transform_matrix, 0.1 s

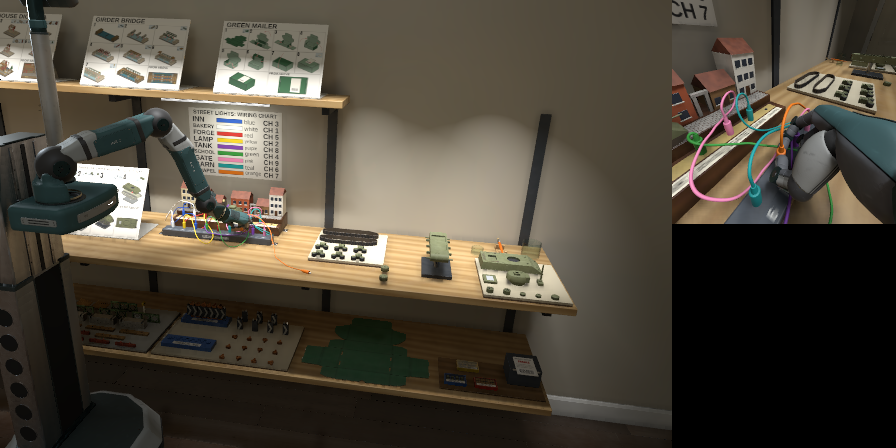R 450 545 53, -12 61 -79, 98 21 1, 0, tips 17 35 106, 22 56 109, 6 45 63. Base. Camera 1104 -1371 822, -13 93 -35, 99 15 4
matrix: -0.178 0.977 -0.122 0.450 0.766 0.215 0.606 0.545 0.618 0.015 -0.786 0.053; gripper: 0.000; thumb: 0.017 0.035 0.106; index: 0.022 0.056 0.109; middle: 0.006 0.045 0.063
base: 0.000 0.000 0.000

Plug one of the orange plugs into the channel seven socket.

matrix: -0.178 0.977 -0.121 0.450 0.766 0.214 0.606 0.545 0.618 0.015 -0.786 0.058; thumb: 0.019 0.046 0.100; index: 0.021 0.044 0.102
